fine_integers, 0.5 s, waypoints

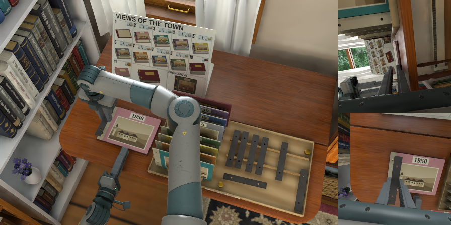R 713 -140 87, 0 0 -100, -63 -78 0, 23. L 575 -169 24, 80 -59 -6, -5 5 -100, 12. Base. Camera -27 -204 1305, 48 -12 -87, -32 -94 -4
71320,-13962,8735,29610,-10445,-62,2294,57517,-16892,2429,-8586,17243,-16078,1231,0,0,0

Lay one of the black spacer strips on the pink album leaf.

73463,-13569,6853,29615,-10442,50,0,57506,-16906,2435,-8586,17232,-16103,1231,7,12,1
